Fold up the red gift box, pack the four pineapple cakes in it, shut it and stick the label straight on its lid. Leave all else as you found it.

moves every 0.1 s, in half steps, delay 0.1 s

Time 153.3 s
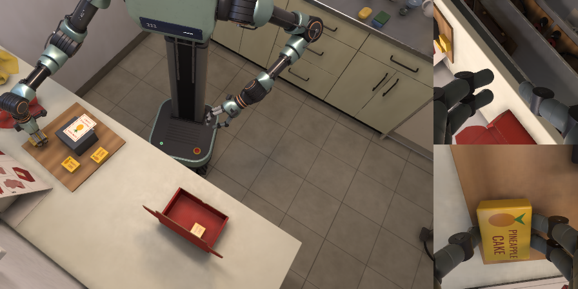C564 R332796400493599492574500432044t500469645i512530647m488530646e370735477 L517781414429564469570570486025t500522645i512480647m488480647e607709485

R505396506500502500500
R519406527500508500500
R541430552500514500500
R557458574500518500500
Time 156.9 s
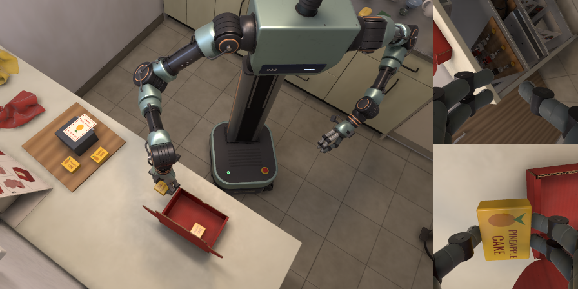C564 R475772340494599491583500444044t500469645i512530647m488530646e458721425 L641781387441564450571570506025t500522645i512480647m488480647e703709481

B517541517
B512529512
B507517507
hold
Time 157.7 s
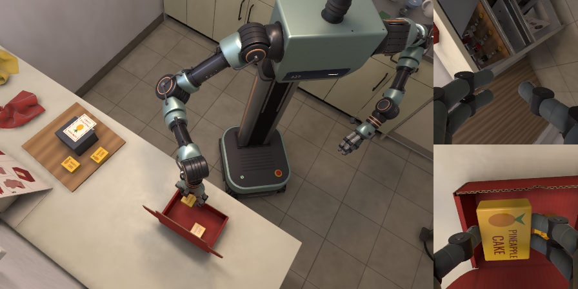C564 R496773331495599491585500448044t500469645i512530647m488530646e479721412 L660781385444564447571570509025t500522645i512480647m488480647e722709482

hold
hold
hold
hold
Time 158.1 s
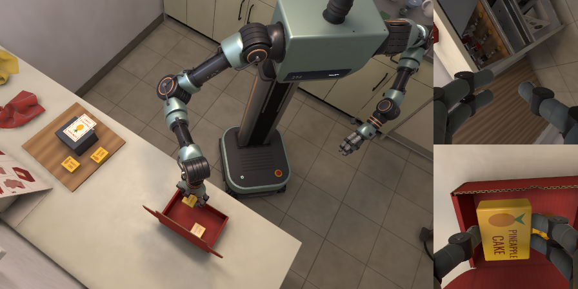C564 R497772330494599491585500448044t500469645i512530647m488530646e479721412 L661781385444564448570570510025t500522645i512480647m488480647e722709482

R482510471
R467524444
R461532430
R462536432
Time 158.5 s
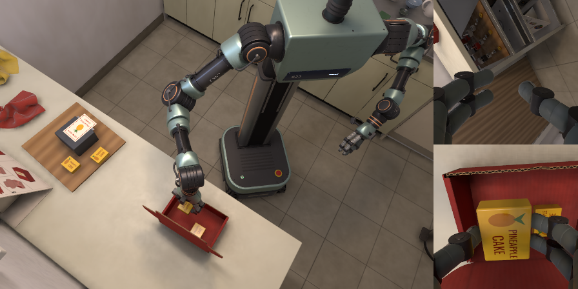C564 R492776323495599491585500448044t500469645i512530647m488530646e484725408 L660781385444564447571570510025t500522645i512480647m488480647e722709482

R472548449
R482562471
R491570489
R495568496
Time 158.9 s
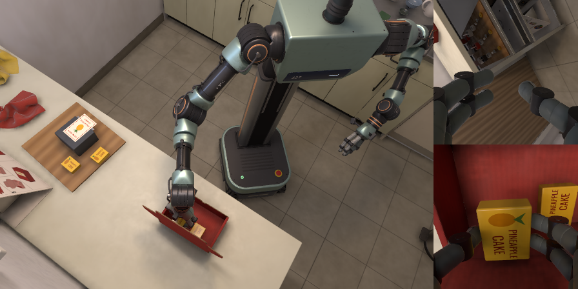C564 R487787314495600492585500448044t500469645i512530647m488530646e494731398 L660781385444564448571570510025t500522645i512480647m488480647e722709482

R498560499
R499552498
R499538498
R499524498
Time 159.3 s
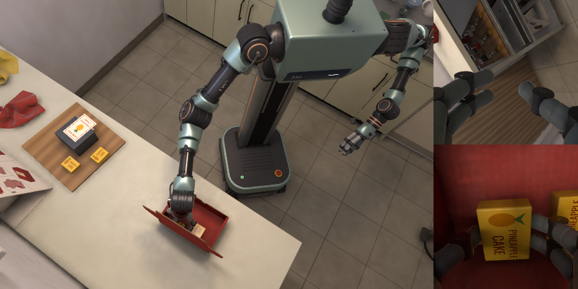C564 R487799313495599491585500448044t500469645i512530647m488530646e499734397 L660781385444564448571570510025t500522645i512480647m488480647e722709482

hold
hold
R499502502500498500500
hold
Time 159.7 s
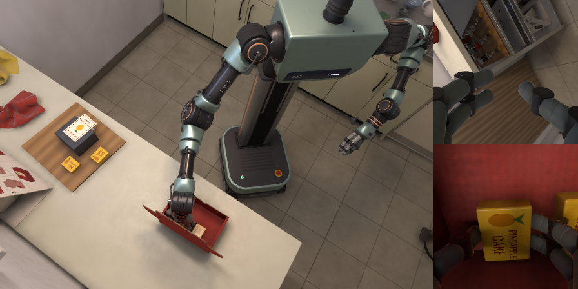C564 R487801312494599491585500448044t500469645i512530647m488530646e500735396 L660781385444564448571570510025t500522645i512480647m488480647e722709482

hold
R499498502
hold
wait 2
R499498502
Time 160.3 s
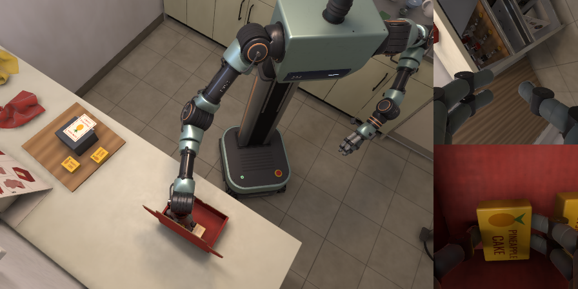C564 R487801312495599491586500448044t500469645i512530647m488530646e500735396 L660781385444564448571570510025t500522645i512480647m488480647e722709482

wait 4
Rt500504499i500497499m500497499
Rt500499500i500501500m500501500
Rt500498500i500502500m500502500
Rt500497500i500503500m500503500
Rt500497500i500504500m500504500
Rt500497500m500503500
Rt500497500
Ri500502500
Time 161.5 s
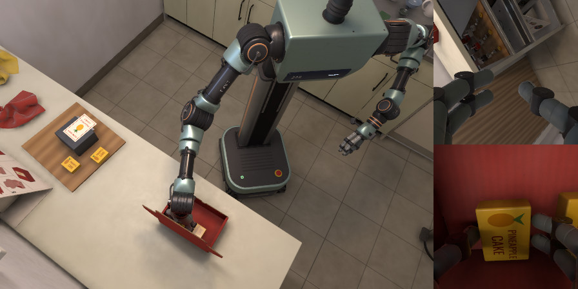C564 R487801312495599491586500448051t500466645i512534647m488534646e500735396 L660781385444564448571570510025t500522645i512480647m488480647e722709482

hold
hold
R501478504t500499500
R502456507i500501500
R502436507
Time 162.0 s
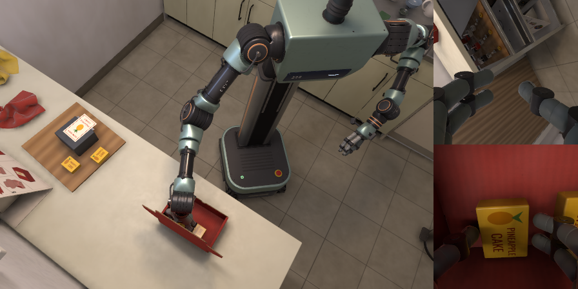C564 R487799313494599491586500448054t500464645i512535647m488535646e500735396 L660781385444564448571570510025t500522645i512480647m488480647e722709482

R504426507
R503414509i500499500
R504416514500498500500
R507434525500484500500
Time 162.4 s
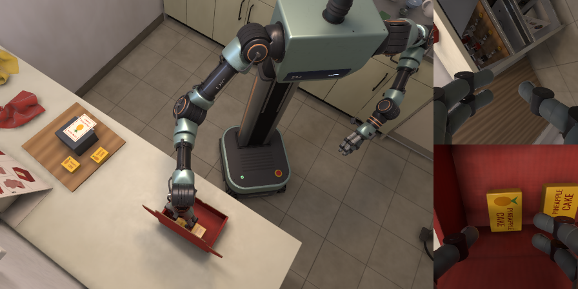C564 R487783314494599491586500448054t500464645i512535647m488535646e494731399 L660781385444564448571570510025t500522645i512480647m488480647e722709482

R510460536501470498500
R507482531501474498500
hold
R501498502
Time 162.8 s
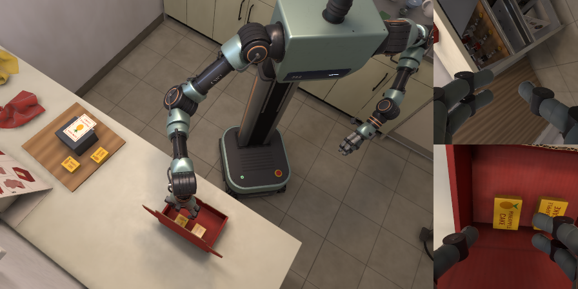C564 R489776320496599490593500462054t500464645i512535647m488535646e486726404 L660781385444564447571570509025t500522645i512480647m488480647e722709482

hold
hold
B498495498
B495486494
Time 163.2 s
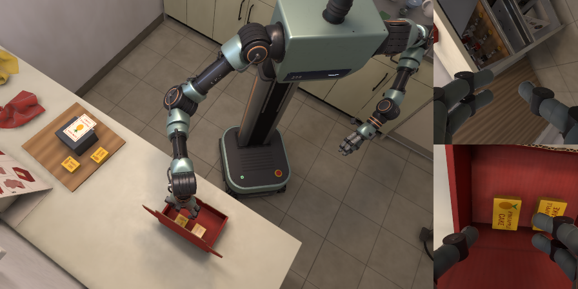C564 R489776319496599490593500462054t500464645i512535647m488535646e486726404 L660781385444564448571570510025t500522645i512480647m488480647e722709482

B492474490
B489464485
B485455482
B483448479
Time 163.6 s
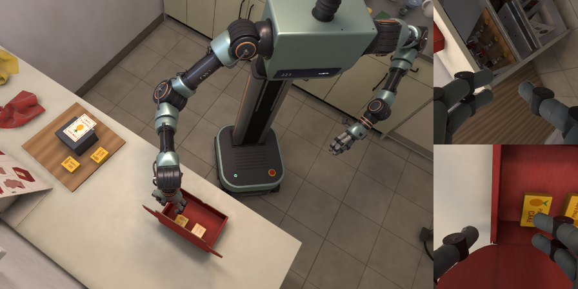C564 R473775325496599490591500459054t500464645i512535647m488535646e475725409 L647781385442564450571570507025t500522645i512480647m488480647e713709480

R499498502500500500500 B480441476
B479437473
B477434472
B477433472
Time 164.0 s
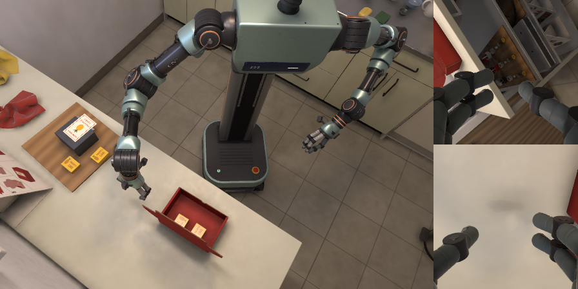C564 R439776340495599491588500453054t500464645i512535647m488535646e448726422 L616781388438564454571570502025t500522645i512480647m488480647e690709478

B477433472
B479437474
B480441475
B481445477
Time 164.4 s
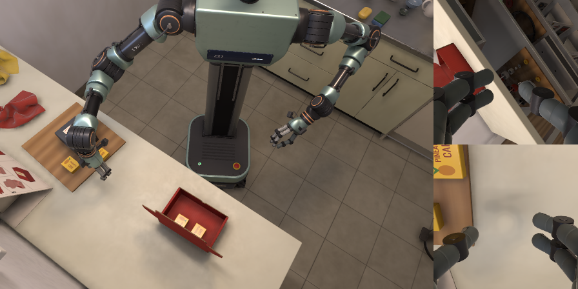C564 R402776359495599491584500446054t500464645i512535647m488535646e418726441 L583781393435564459571570497025t500522645i512480647m488480647e664709477

B484454481
B487460483
B491471488
B494481492
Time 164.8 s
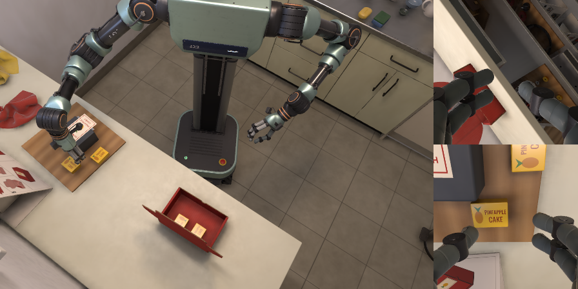C564 R378776374494599491581499441054t500464645i512535647m488535646e397726456 L560781398433564462571570493025t500522645i512480647m488480647e644709477

B497491496
R506496500
hold
hold
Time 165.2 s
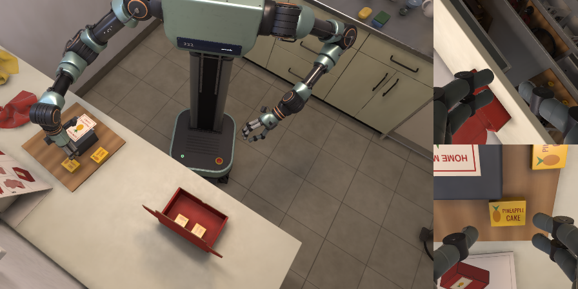C564 R374776377494599491580500441054t500464645i512535647m488535646e392726460 L556781399433564463571570492025t500522645i512480647m488480647e640709477

hold
hold
hold
hold
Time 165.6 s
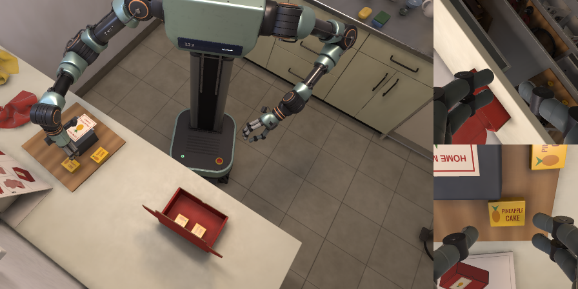C564 R374776377494599491580500441054t500464645i512535647m488535646e392726460 L556781399433564463571570492025t500522645i512480647m488480647e640709477

hold
R494528492t500497500i500504500m500504500
R487560481t500488500i500512500m500512500
R486574477t500487500i500514500m500514500
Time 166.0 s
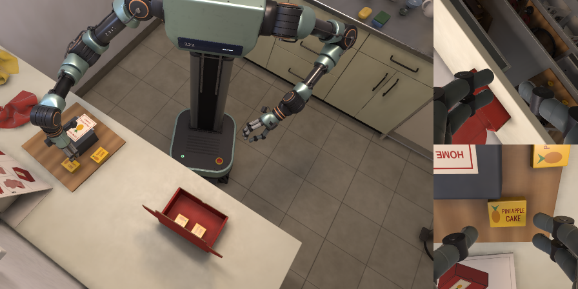C564 R373780376494599492580500441057t500462645i512536647m488536646e393727459 L557781399432564463571570492025t500522645i512480647m488480647e640709477

R489568480
R493556489499502502500t500495500
R499544498
R500536500
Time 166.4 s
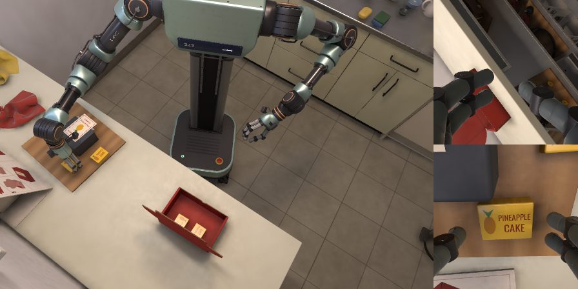C564 R371794372494599492580500440081t500451645i512548647m488548646e400733452 L556781399433564463571570492025t500522645i512480647m488480647e640709477

R499532502
R501520502
R501508502
hold
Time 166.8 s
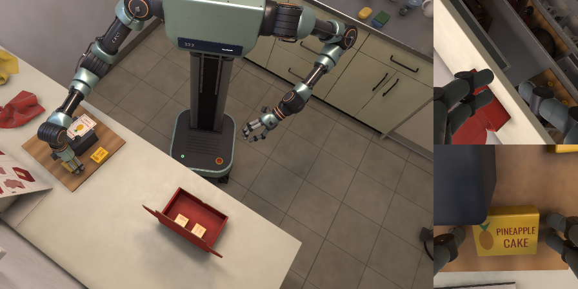C564 R371799372494599492580500440081t500450645i512549647m488549646e403735451 L556781399432564463571570492025t500522645i512480647m488480647e640709477

hold
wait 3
R499496502
hold
hold
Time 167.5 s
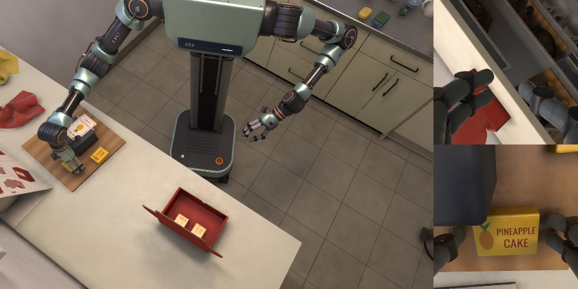C564 R371799372493599492580500440081t500450645i512549647m488549646e403735451 L556781399432564463571570492025t500522645i512480647m488480647e640709477

hold
Rt500510500i500492500m500491500
Rt500514500i500488500m500487500
Ri500488500
Rt500501500i500499500m500499500
Rt500502500i500498500m500497500
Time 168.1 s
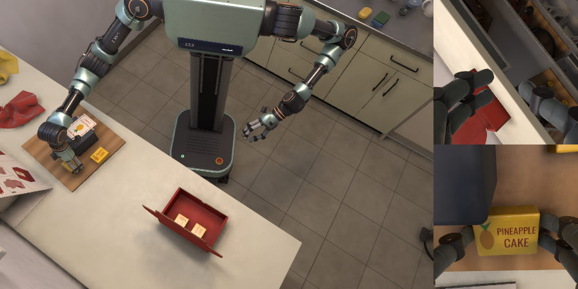C564 R371799372493599492580500440060t500461645i512539647m488539646e403735451 L556781399432564463571570492025t500522645i512480647m488480647e640709477

Rt500506499i500496499m500495499
Rt500510498i500492499m500492499
hold
Rt500509499i500492500m500492500
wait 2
R501474502i500493499m500492499
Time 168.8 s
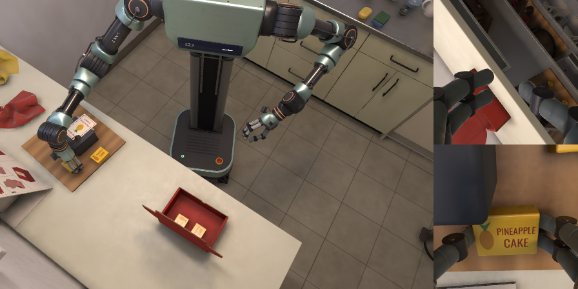C564 R371799372493599492580500440058t500463645i512537647m488537647e403735451 L556781399432564463571570492025t500522645i512480647m488480647e640709477

R499448502
R499424502
R504412501
R518412501500502500500
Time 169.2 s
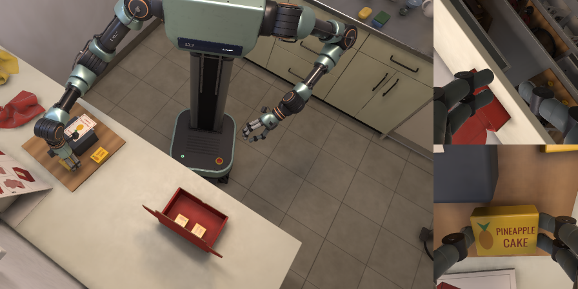C564 R371790372493599492580500440058t500462645i512537647m488537647e399732453 L556781399432564463571570492025t500522645i512480647m488480647e640709477

R535424502500506500500
R563454505501512498500
R590482507501516498500
R605500507501518498500
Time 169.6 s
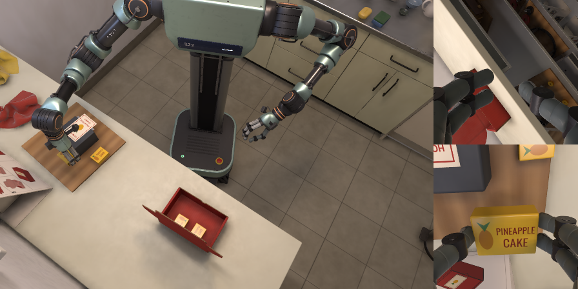C564 R378776372493599492577500436058t500462645i512537647m488537647e396730454 L556781399432564463571570492025t500522645i512480647m488480647e640709477

R598500507500518500500
R561500504
hold
R501498502
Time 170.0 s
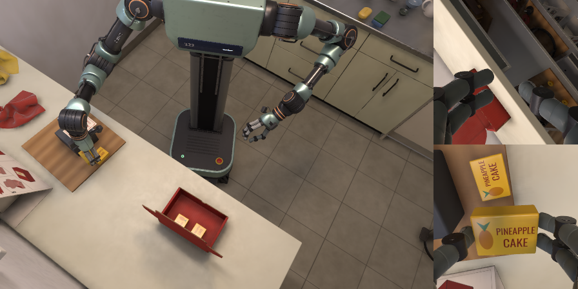C564 R396776373492599492570500428058t500462645i512537647m488537647e406738454 L557781399432564463571570492025t500522645i512480647m488480647e640709477

hold
R499498502
hold
hold
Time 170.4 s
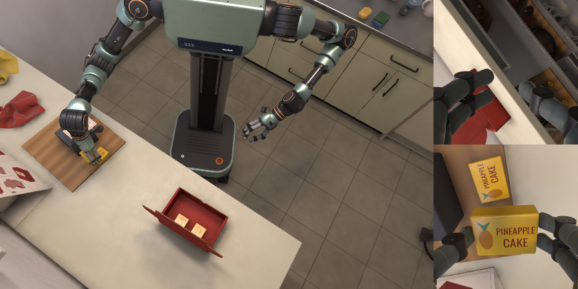C564 R396776373492599493570500428058t500462645i512537647m488537647e406738454 L556781399432564463571570492025t500522645i512480647m488480647e640709477

hold
R502500501
hold
hold
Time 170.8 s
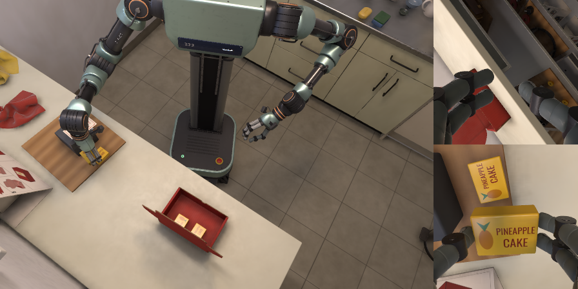C564 R397776373492599493570500428058t500462645i512537647m488537647e406738454 L557781399432564463571570492025t500522645i512480647m488480647e640709477

hold
B501502501
B503509504
B506520508
B509531513
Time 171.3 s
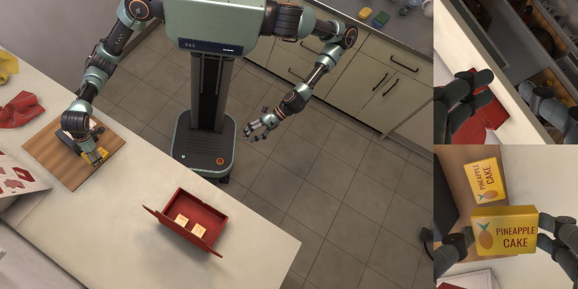C564 R399777372493599492570500429058t500462645i512537647m488537647e408738453 L558781398433564462571570492025t500522645i512480647m488480647e641709477

B511541518
B514550522
B516557525
B517561527
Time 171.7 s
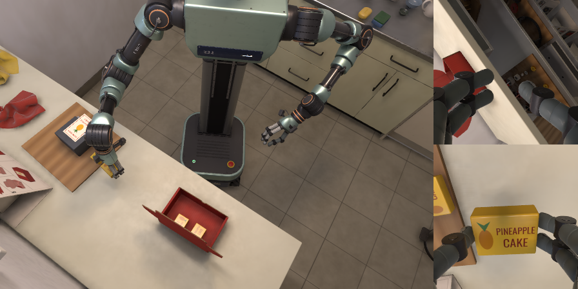C564 R422776358493599492574500433058t500462645i512537647m488537647e425738442 L580781394435564459571570496025t500522645i512480647m488480647e656709477

B518566529
B518568529
B518568530
B518567530
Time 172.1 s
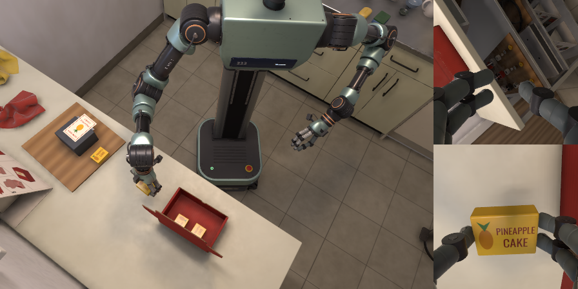C564 R459776341494599492579500439058t500462645i512537647m488537647e453738425 L613781389439564454571570502025t500522645i512480647m488480647e681709478

B517562527
B516558525
B514551522
B512543519
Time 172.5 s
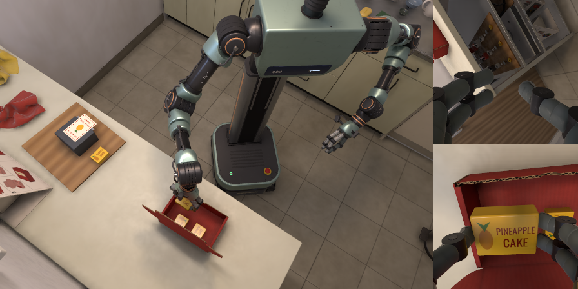C564 R495776327494599491584500446058t500462645i512537647m488537647e483738410 L646781388442564449571570508025t500522645i512480647m488480647e706709482

B509533515
B507524511
B504513506
R493500502
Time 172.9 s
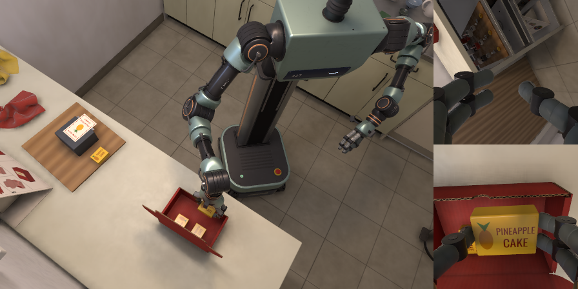C564 R514776322494599491586500449058t500462645i512537647m488537647e500738403 L661781388444564447570570510025t500522645i512480647m488480647e720709485

hold
hold
hold
hold
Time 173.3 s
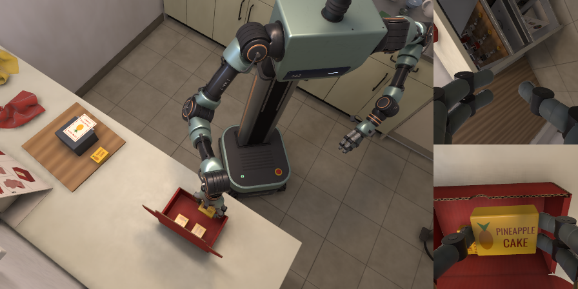C564 R513776322495599491586500449058t500462645i512537647m488537647e502738402 L661781388444564447570570511025t500522645i512480647m488480647e721709485

hold
hold
hold
hold
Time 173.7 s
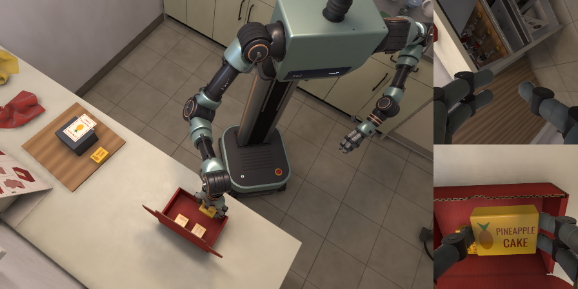C564 R514776322494599491586500449058t500462645i512537647m488537647e502738402 L661781388444564447570570511025t500522645i512480647m488480647e721709485

R491524489
R484548478500502500500
R487562481
R492562491
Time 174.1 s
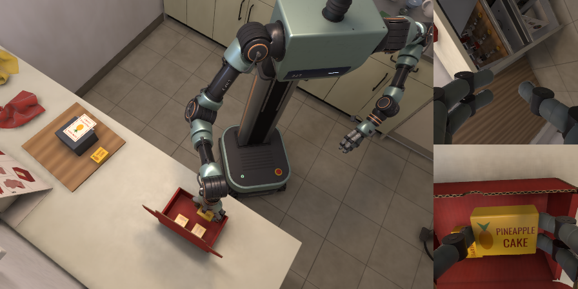C564 R511783319494599491586500448058t500462645i512537647m488537647e504739401 L661781388444564447570570511025t500522645i512480647m488480647e721709485

R497562497
R498558499
R498552499
R498540499
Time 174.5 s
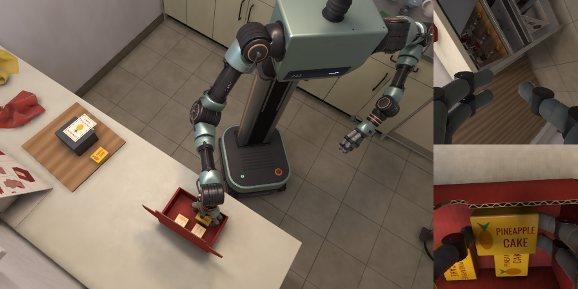C564 R511796317495599491586500448058t500462645i512537647m488537647e508742402 L661781388444564447570570511025t500522645i512480647m488480647e721709485

R498526499
R498516499
R498508499
hold
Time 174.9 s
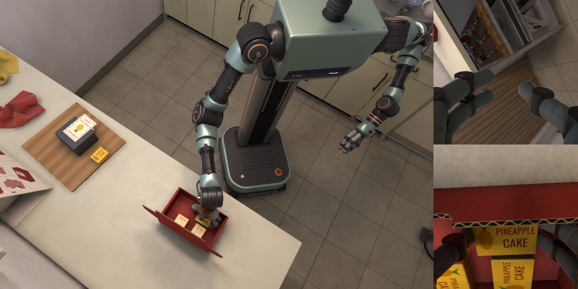C564 R510801317494599491586500448057t500462645i512537647m488537646e510743402 L661781388444564447570570511025t500522645i512480647m488480647e721709485

hold
hold
R498500499
hold
hold
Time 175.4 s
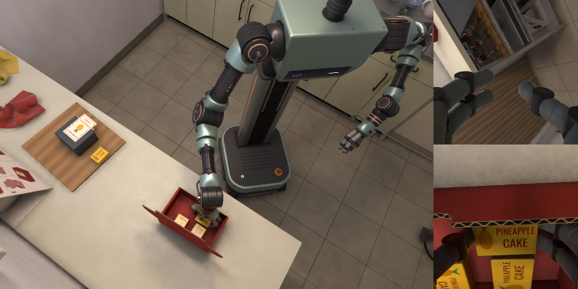C564 R510801317494599491586500448057t500462645i512537646m488537646e510743401 L661781388444564447570570511025t500522645i512480647m488480647e721709485

R499500502
Rt500508499i500495499m500494499
Rt500503500i500498500m500498500
Rt500499500i500501500m500501500
Rt500498500i500502500m500502500
Rt500497500i500503500m500503500
Rt500496500i500504500m500504500
hold
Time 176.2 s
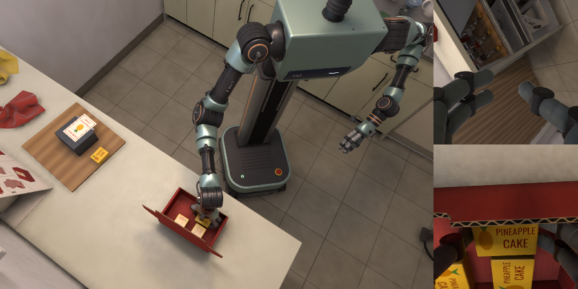C564 R510801317494599491586500448063t500460645i512539646m488539646e510743401 L661781388444564447570570511025t500522645i512480647m488480647e721709485

hold
hold
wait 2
R501478504
R502454507
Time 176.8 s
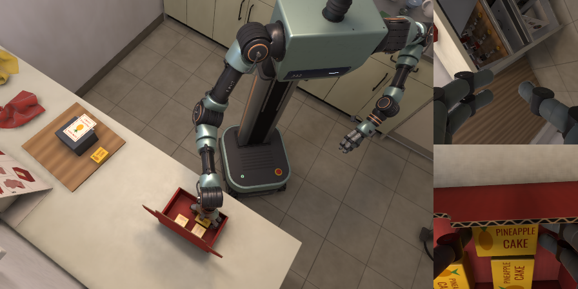C564 R510801317494599491586500448068t500457645i512542646m488542646e510743401 L661781388444564447570570511025t500522645i512480647m488480647e721709485

R504430507
R503418509
R503408509
R503412509
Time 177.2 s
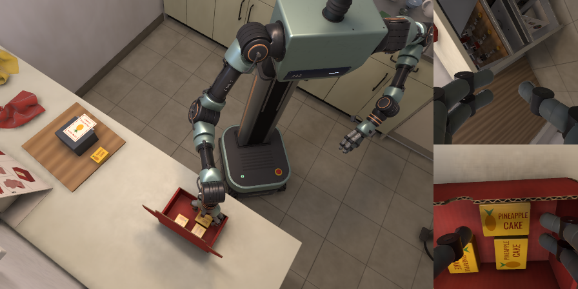C564 R511789318494599491586500448068t500457645i512542646m488542646e506741402 L661781388444564447570570511025t500522645i512480647m488480647e721709485

R503440505
R501478502
R499496502
hold
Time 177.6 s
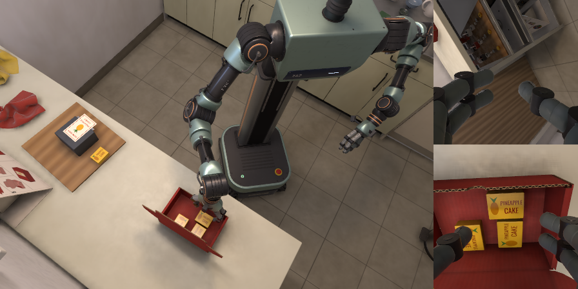C564 R512777319494599491586500448068t500457645i512542646m488542646e502738400 L661781388444564447570570511025t500522645i512480647m488480647e721709485

hold
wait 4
R499498502 B500499496
B502496485
B503492469
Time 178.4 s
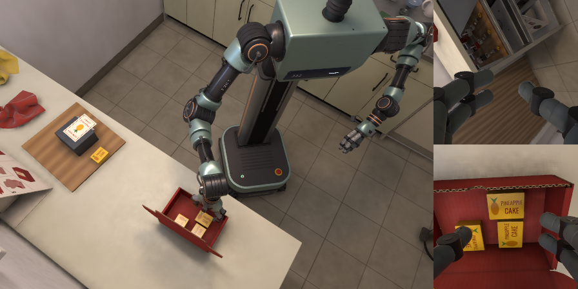C564 R511777319494599491585500448068t500457645i512542646m488542646e502738401 L661781388444564447570570510025t500522645i512480647m488480647e721709485

B505487453
R494502500 B506484441
B507482432
B506481428
